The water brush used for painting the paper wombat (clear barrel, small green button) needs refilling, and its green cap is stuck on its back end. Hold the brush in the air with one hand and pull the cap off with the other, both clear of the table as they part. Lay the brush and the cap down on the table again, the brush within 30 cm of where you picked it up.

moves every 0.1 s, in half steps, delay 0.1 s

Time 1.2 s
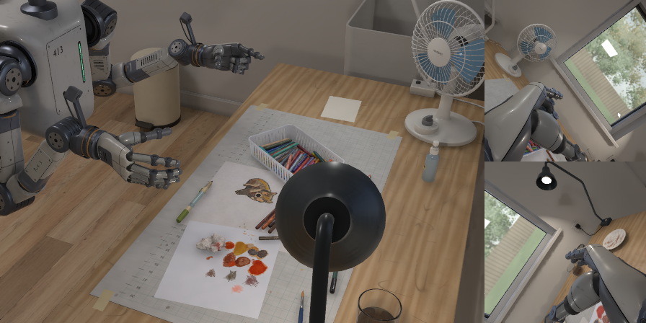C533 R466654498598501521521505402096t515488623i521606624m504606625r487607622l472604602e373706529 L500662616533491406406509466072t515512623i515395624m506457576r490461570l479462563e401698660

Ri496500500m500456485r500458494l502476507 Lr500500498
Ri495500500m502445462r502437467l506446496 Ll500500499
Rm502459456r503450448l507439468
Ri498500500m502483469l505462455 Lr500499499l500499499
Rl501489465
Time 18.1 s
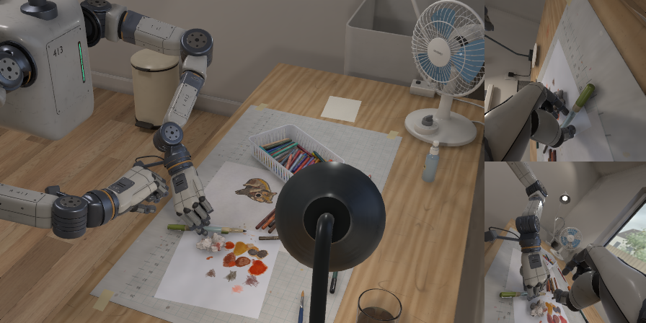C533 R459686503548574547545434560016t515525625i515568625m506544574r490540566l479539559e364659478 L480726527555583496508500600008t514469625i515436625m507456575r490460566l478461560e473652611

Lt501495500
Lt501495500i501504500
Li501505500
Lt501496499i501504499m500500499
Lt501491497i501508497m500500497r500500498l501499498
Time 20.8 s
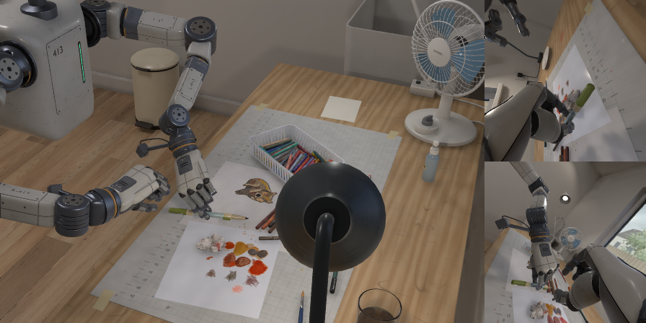C533 R460686505548574547545434560016t515525625i515568625m506544574r490540566l479539559e364659478 L482715529549586488509509599001t515463624i516440625m507456566r490458558l479459553e476647619

R532508553 L523476518473504520500
R533508555 L523476518473504520500l500500501
R533506555 L523478518474504519500
R533506555 L524478519474504519500
R533508555 L523476521473504520500
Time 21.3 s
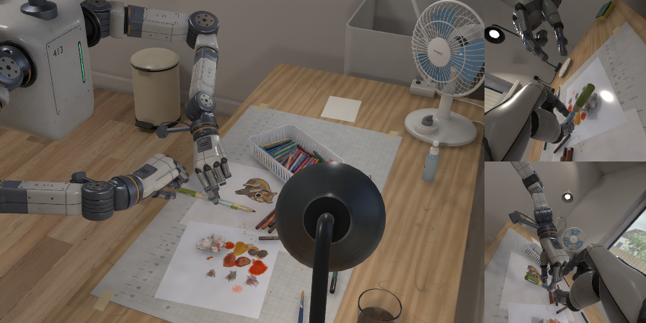C533 R468688519548574547545434560016t515525625i515568625m506544574r490540566l479539559e371664479 L487708533532588464509535593001t515463624i516440625m507456566r490458558l479459553e475649636

R532508553 L521476519473504520500
R528506549 L519480516476504518500
R524504542 L518484514479504515500
R518502531 L513488510486502511500
R510502517 L506494505492500506500
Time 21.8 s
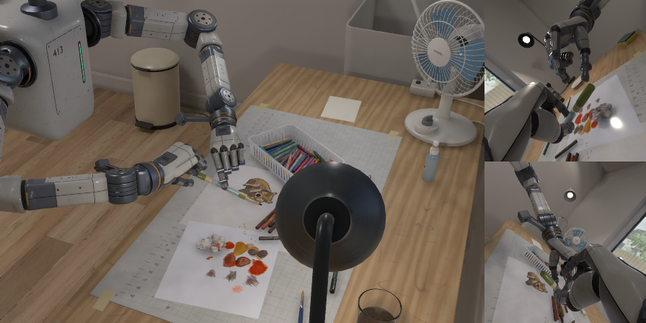C533 R476689532548574547545433560016t515525625i515568625m506544574r490540566l479539559e380668482 L492702536516582445504556583001t515463624i516440625m507456566r490458558l478459553e473652644

R505502506 L503498500495500504500
hold
L500500500
R500500500
hold
R501502504500498500500
R499504508500496500500
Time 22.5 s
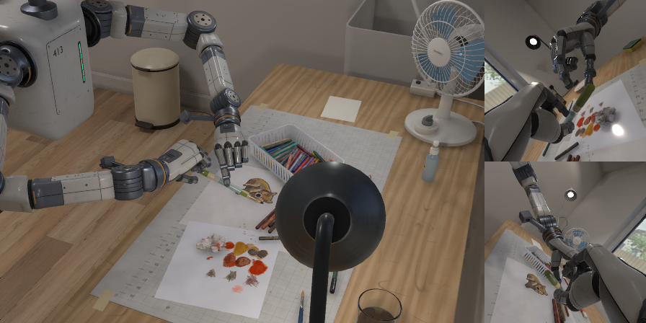C533 R478690536548574547545433560016t515525625i515568625m506544574r490540566l479539559e382669482 L493701537512579439502561579001t515463624i516440625m507456566r490458558l478459553e473653645

R500508513500496503500
R499510516
R499510516500498500500
R497512517t500502500
R498512511t500507499i500496499m500500499
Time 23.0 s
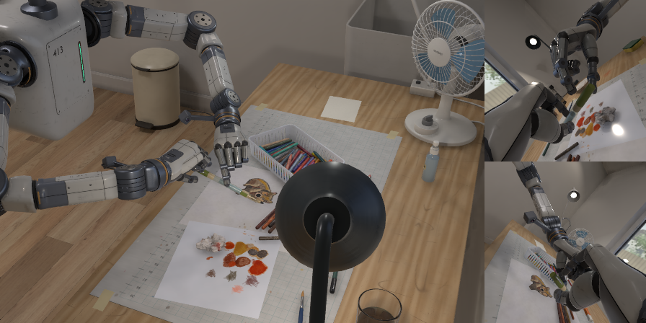C533 R478692539546575548544434561016t515525625i515568625m506544574r490540566l479539559e383670483 L493701537512579440502561579001t515463624i516440625m507456566r490458558l478459553e473653645

R500508507t500503500i500498500m500499500
Rt500504499i500497500m500500499
Rt500499500i499500500m500500501
Rt500504499i500498499m500501500
Rt500503500i500497500m500500501
hold
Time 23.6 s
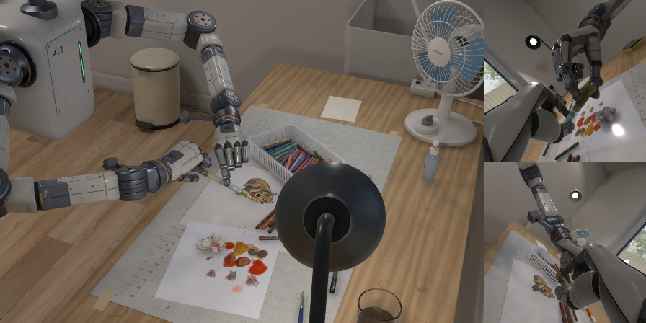C533 R478694541546575548543434561008t515531624i515564625m506544574r490540566l479539559e383671483 L493701537512579440502561579001t515463624i516440625m507456566r490458558l478459553e473653645

Rt500502501i500498501
Rt500503500i500497500
Rt500503500i500496500
Rt500504500i501495500
Rt500499500i500499500
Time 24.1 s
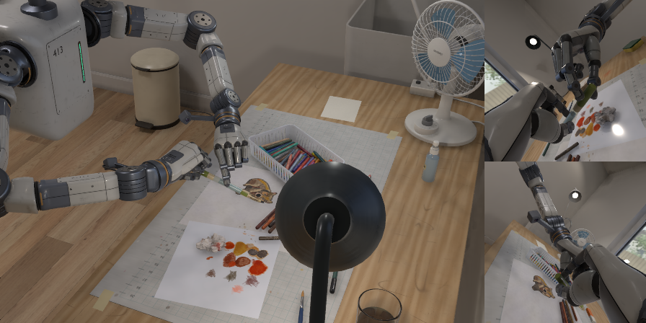C533 R478693541546575548543434561002t515535624i515561626m506543574r490540566l479539559e383671483 L493701537512579440502561579001t515463624i516440625m507456566r490458558l478459553e473653645

Rt501504498i501496498m500500499
Rt501509497i501492497m500500497r500500497l500500497
Rt501510497i501492497l501500497
Rm500500497r500500497
Rm500500497r500500497l501501497
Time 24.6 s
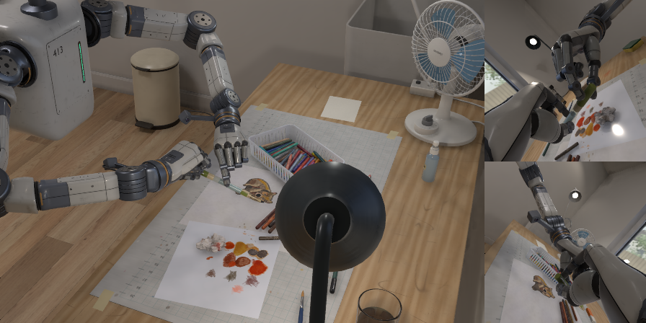C533 R478693541546575548543434561000t515536624i516559625m506543572r490540563l479539557e383671483 L493701537512579440502561579001t515463624i516440625m507456566r490458558l478459553e473653645

Rm500500497
Rm500500497r500500497
R498500501m500500497r500500497l500500498
hold
R497500500m500500497r500501498l500501498 L502500499
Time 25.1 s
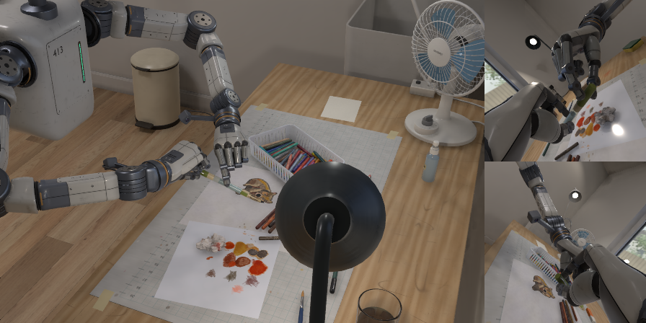C533 R478693541546574548543434561001t515536624i516559625m507544567r491540559l479540553e383671483 L493701537512579440502561579001t515463624i516440625m507456566r490458558l478459553e473653645

R496498501
R494498502m500500497r499501499l500501499 L503500500
R494498502 L504500499
R495498504m500501498r499501499l500501499 Lt500492498i501508498l500500499
R494496502 L503502498t500494498i501507498m500500499r500500499
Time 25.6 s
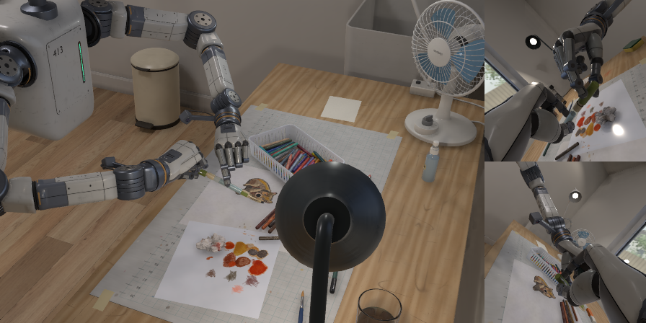C533 R476693541546574548543434561001t515536624i516559625m507544564r490541557l479541552e383671483 L494701537512579440502561580001t515463624i516440625m507456566r490458558l478459553e473653645

R494498502
R494498502r500502499 L503502500i501506498r499500500
R494498502 Lm499500501r500500501
R491496502 L504500499l501500501
R490496503
